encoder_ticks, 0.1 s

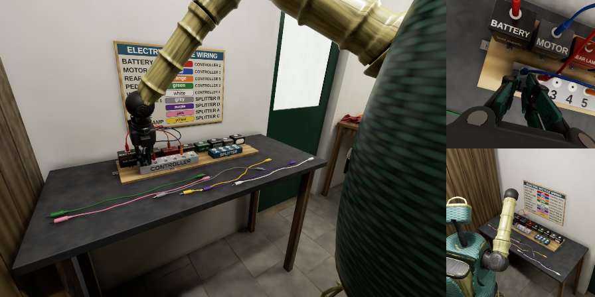R joints 124 -4 23 91 -60 -34 87, 850 -12 78, 30 -14 -94, -37 -93 2, 16. Torso joints 658. Base. Camera 194 378 408, 54 -75 -37, -80 -59 3
3463,2003,2313,3080,1368,1659,3037,16,658,0,0,2048

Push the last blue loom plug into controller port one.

3464,2002,2313,3080,1368,1658,3037,21,658,0,0,2048
